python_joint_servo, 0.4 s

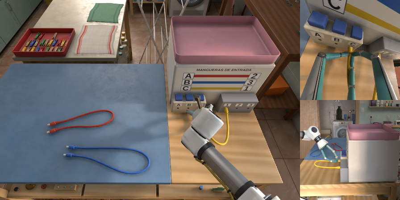R joints 83 102 -92 124 47 -53 154, 537 -607 44, 59 -26 -76, -41 -91 0, 7, tips 0 -12 196, 8 6 197, 2 8 195. Torso joints 259. Camera 90 -315 771, 61 -7 -79, -12 -99 0
arm.servo_j([1.456, 1.784, -1.600, 2.173, 0.817, -0.917, 2.682])
arm.gripper.move(0.007)
arm.move_thumb(0.000, -0.012, 0.196)
arm.move_index(0.008, 0.006, 0.197)
arm.move_middle(0.002, 0.008, 0.195)
torso.move(0.259)

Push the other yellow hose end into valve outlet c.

arm.servo_j([1.457, 1.757, -1.595, 2.144, 0.811, -0.914, 2.688])
arm.gripper.move(0.051)
arm.move_thumb(0.000, 0.021, 0.181)
arm.move_index(-0.031, -0.018, 0.172)
arm.move_middle(0.033, -0.020, 0.172)
